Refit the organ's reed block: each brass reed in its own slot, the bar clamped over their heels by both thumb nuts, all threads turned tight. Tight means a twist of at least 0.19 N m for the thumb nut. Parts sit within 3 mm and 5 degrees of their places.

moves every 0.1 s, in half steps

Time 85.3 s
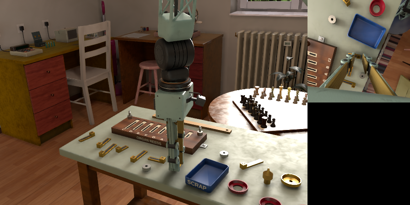C522 R514634457500600500465500406031e526435429

hold
hold
hold
hold
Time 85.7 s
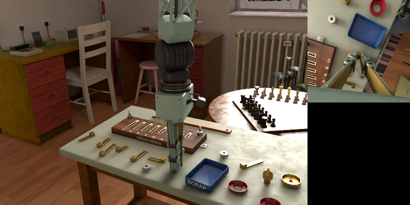C522 R514634457500600500465500406015e526436430

hold
R500496500
R500484502500494500500
R500468504500484500500
R503454516500462500500
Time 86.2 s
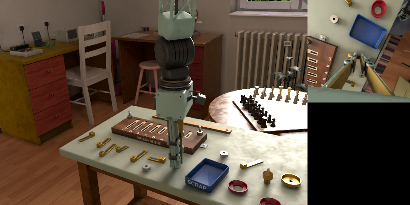C522 R514631457500600500470500405015e527433428

R505450531500438500500
R508460545498426500500
R508476549498424500500
R509488553500422500500
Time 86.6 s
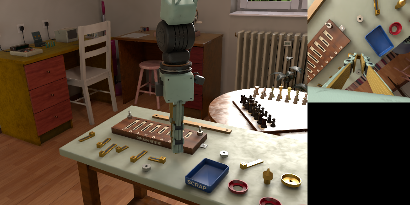C522 R515623465500600499519499402015e532429426

R509494551502420500500
R508496549502420500500
R508500547502418500500
R508500547502418500500
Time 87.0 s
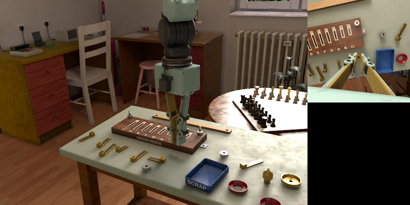C522 R517622476500600498571499429015e535431429

R508500547502420500500
R508500547502420500500
R508500547502418500500
R508500545502420502500
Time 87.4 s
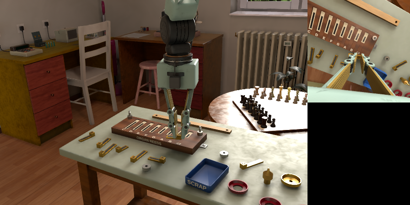C522 R519622485501600499598499481015e537434432

R508500547502420502500
R507500551502420500500
R507500551502418500500
R509502555502418500500
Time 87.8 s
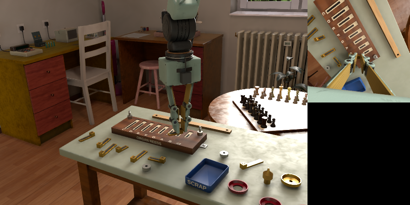C522 R520622496500600498592500539015e539438436

R511504559502420502500
R510508561502428502500
R511514557504436500500
R506522541504458500500
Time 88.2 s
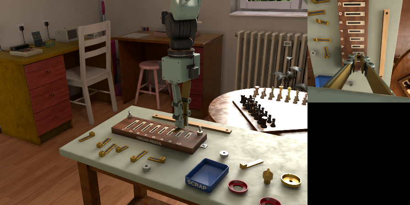C522 R522624508500600498559502581015e541444442

R504524520504482500500
R501518506
hold
hold
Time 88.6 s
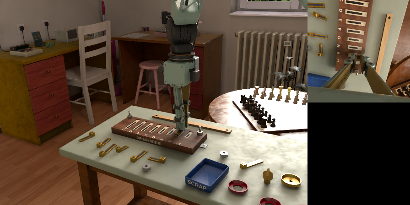C522 R523627511500600500553500585015e541447444

R500500500
hold
hold
hold
R500504500
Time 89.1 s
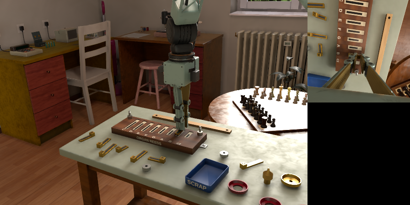C522 R523627511500600500553500585015e541447444

R500508500500498498500
R500510500
R500508500
hold
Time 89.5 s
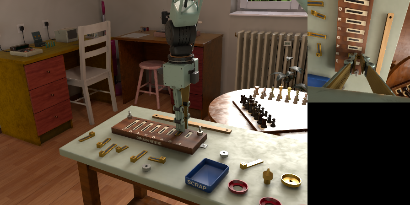C522 R523629511501600500552500585015e541448445

R500502500
hold
hold
R500502500500500500510
R500502500500500500508
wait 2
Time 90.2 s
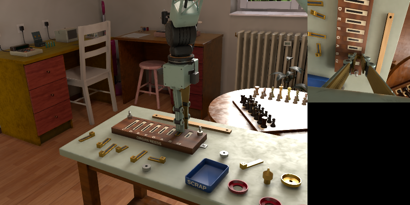C522 R523629511501600500552500585023e541449445

R500500500
hold
R502486498
R502464496
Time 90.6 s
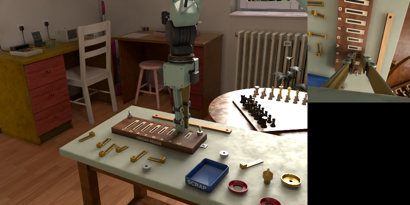C522 R523628511501600500552500585023e541448444

R518446478500492500509
R543444446498480500500
R564460420498466500500
R573480408498454500500
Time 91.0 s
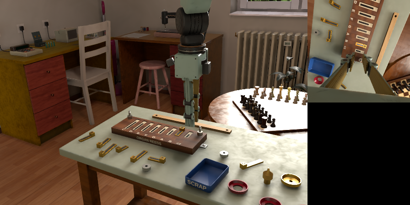C522 R532618499500600501536499593032e546436437

R575496403498446500500
R577500403498442500500
R575498403496442500500
R577500403496442498500
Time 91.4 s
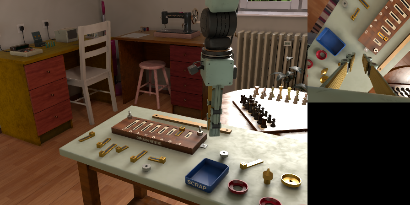C522 R548617478499600502495498600032e556426430

R577504403496444498500
R575510403496448498500
R566526416494458497500
R550548434494468497500
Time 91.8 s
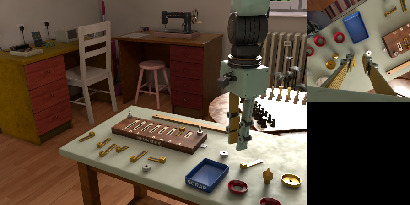C522 R563621459499600502462498592032e566422427

R532558459496480498500
R514548481
R503528494
hold
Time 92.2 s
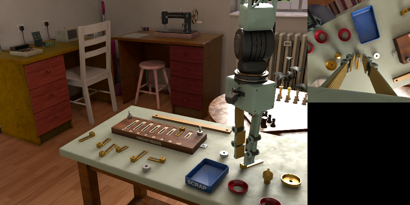C522 R566629456500600501456499590032e568429434

hold
hold
hold
hold
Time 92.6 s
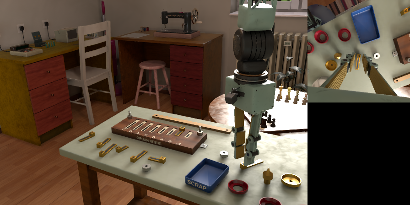C522 R566629456500600500456500590032e568429434

R500510500
R500520502
R500526502
R502520502
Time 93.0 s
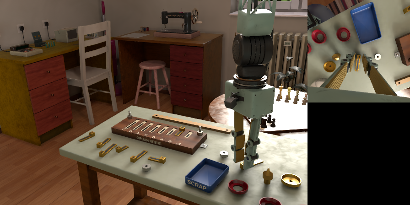C522 R566633456500600500456500590032e567432437

R502512500
R500508500500500500476
hold
hold
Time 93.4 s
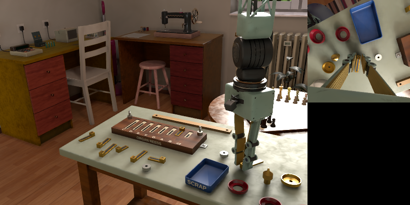C522 R566635456500600500456500590016e567434438

hold
hold
hold
R500496500
R500482500500502500500
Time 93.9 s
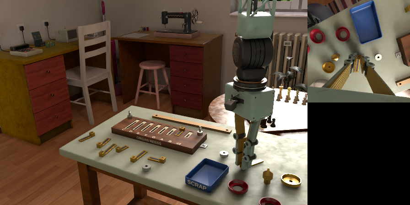C522 R566634456500600500456500590015e567433438

R496466504500508500500
R476448524500524500500
R451440548500542500500
R432456566498556500500
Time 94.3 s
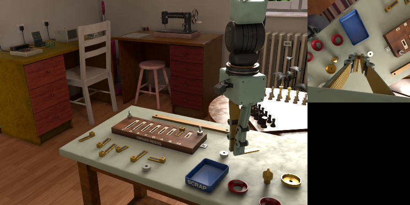C522 R559623462500600500477500597015e564426431

R421478577500564500500
R418498579500570500500
R419500575502574502500
R425500573506574503500
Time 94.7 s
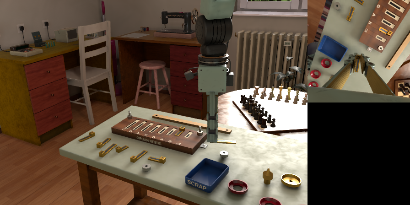C522 R543622478501600498528501596015e553429432

R427502570506574503500
R429502568504574502500
R432502566504574502500
R432502566504576502500
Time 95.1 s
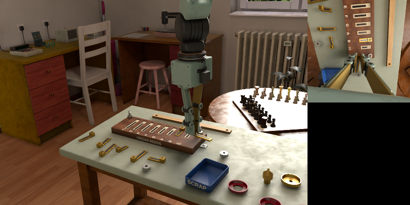C522 R530622491501600498569500573015e544435436

R429500568504576502500
R427500570504576502500
R425502571504578502500
R423502573504578500500
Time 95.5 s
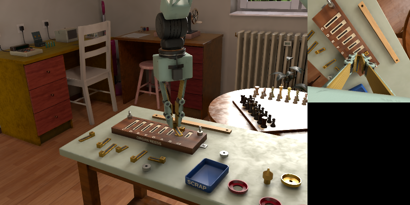C522 R513622507501600499598499517015e536443440

R421502577504578500500
R416502581504576502500
R414502584504570502500
R418508581504560502500
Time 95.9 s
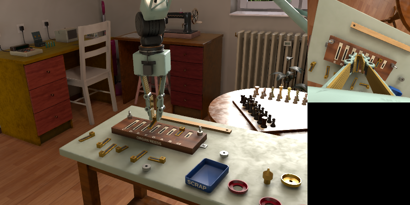C522 R496622524501600498594498465015e527456445

R427516570504548502500
R449524550506530503500
R474528526506514503500
R491520509
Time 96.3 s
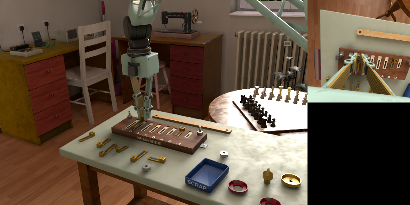C522 R487626533502600498585498448015e521468449

hold
hold
hold
hold
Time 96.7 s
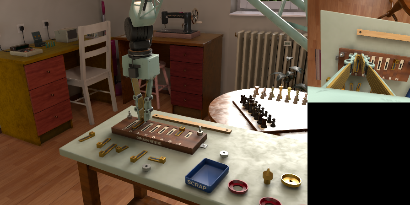C522 R487627533500600500585500448015e521467449

hold
R500502500
R500504500
R502506502500500502500
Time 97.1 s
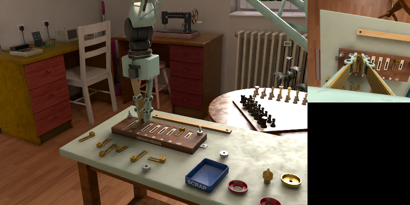C522 R486628533501600500585499448015e521468449

R502508502
R502510500
hold
hold
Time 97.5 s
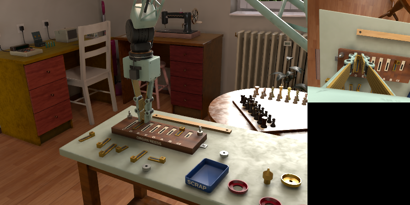C522 R487629533500600500585500448015e521469450

hold
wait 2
R498502500498500500510
R498502500498500500508
hold
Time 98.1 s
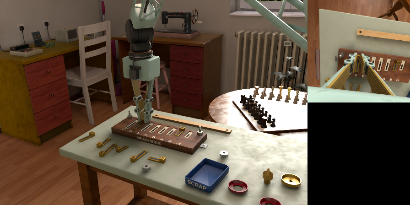C522 R487629533500600499585500448020e521469450

hold
hold
hold
R500488498
R496468496
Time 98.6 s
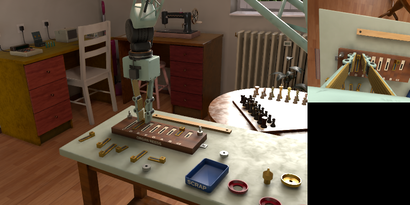C522 R487628533500600499585500448023e521469450

R478456480502498500508
R448462453500496500500
R426476433500494498500
R419488424500494498500
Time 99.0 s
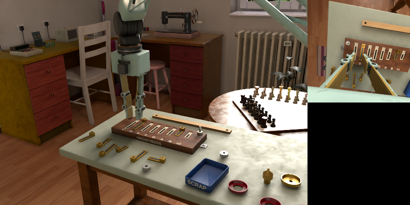C522 R477621525500600500587500450031e516461443

R419498424498494500500
R419500424498492500500
R419502424498492500500
R419506424498492500500
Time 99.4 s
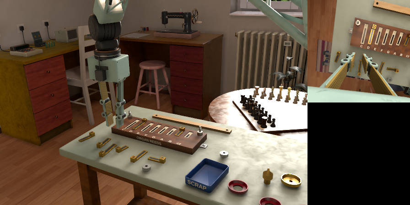C522 R460621509500600501589500454031e505456434

R426516433498494502500
R439532444498496502500
R459538462
R480536482498498502500
